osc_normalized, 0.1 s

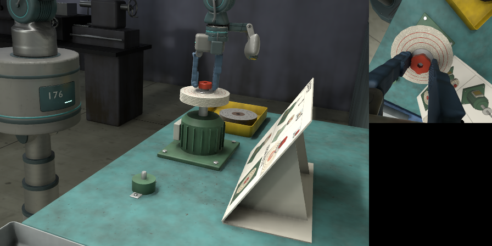R 700 172 217, 0 0 -100, 78 63 0, 43. Camera 1328 -778 489, -57 75 -33, 78 62 5

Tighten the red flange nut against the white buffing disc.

[0.005, -0.021, -0.003, 0.005, -0.003, -0.256, 0.26]
